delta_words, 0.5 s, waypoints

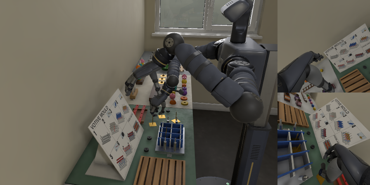R 105 712 1244, -3 100 0, -84 -3 -53, 5, tips 17 32 106, 18 62 108, 6 43 74, -10 41 66, -21 39 60. L 18 386 862, 0 100 0, 98 0 -17, 96, tips 15 12 123, 21 -106 124, 4 -106 125, -13 -107 122, -28 -104 102. Base. Camera 813, 0 41 91, 100 1 0

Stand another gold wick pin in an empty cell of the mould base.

R left 29 down 22 away 66 ccw 18 tipright 2t500500500i500500500m500500500r500500500l501500499 L near 1 B500500500
